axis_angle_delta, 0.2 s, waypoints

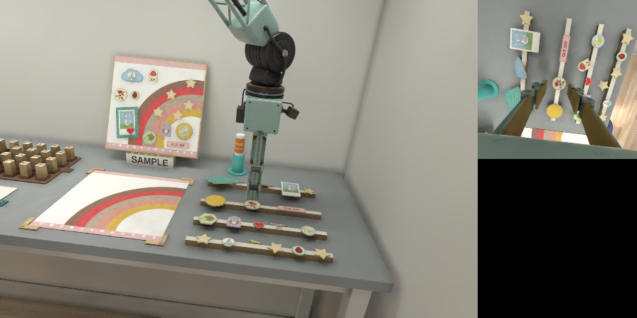R 556 -709 75, 0 1 -100, -100 1 0, 58. Camera -198 -687 464, 92 3 -39, 6 -99 8

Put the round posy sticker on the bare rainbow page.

position: 0.0 0.0 -0.2; rotation: -0.50 -0.83 0.25 0.3
